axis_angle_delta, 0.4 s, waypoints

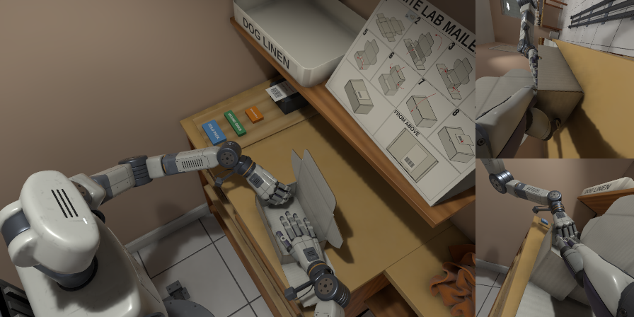R 511 -109 807, 4 48 -88, 37 81 45, 29, tips 54 104 74, 27 143 97, 4 153 102, -17 142 101, -40 123 85. L 603 47 828, 61 -28 -74, 27 95 -14, 8, tips 13 -38 122, 21 -60 124, 4 -62 124, -13 -63 121, -28 -64 109. Base. Camera 189 -404 1894, 30 50 -81, 79 -60 -8

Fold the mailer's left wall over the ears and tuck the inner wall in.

right position: -0.1 0.2 -1.6; rotation: 0.97 0.21 0.11 1.1; gripper: 2.9; thumb: 0.1 -0.1 0.0; index: 0.0 0.0 0.1; middle: 0.0 -0.1 0.0; ring: 0.0 0.3 -0.4; little: 0.0 -0.1 0.0
left position: 0.2 0.0 -2.3; rotation: -0.45 -0.44 -0.77 0.3; gripper: 0.0; thumb: 0.3 -0.5 -0.2; index: 0.0 0.4 -0.1; middle: 0.0 0.1 0.0; ring: 0.0 0.1 0.0; little: 0.0 0.1 0.0
